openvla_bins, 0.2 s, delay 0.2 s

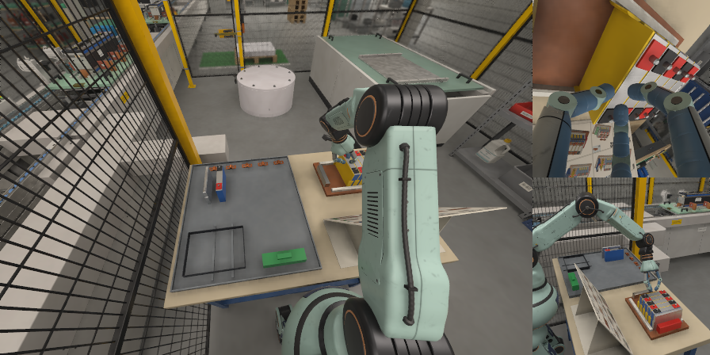R 371 -82 812, 52 50 69, 84 -42 -33, 18, tips 0 -17 147, 15 8 147, -15 8 146. Base. Camera 705, 0 -64 -77

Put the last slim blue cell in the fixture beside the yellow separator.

114 127 125 129 124 131 93 128 118 128 136 133 128 120 133 128 128 128 128
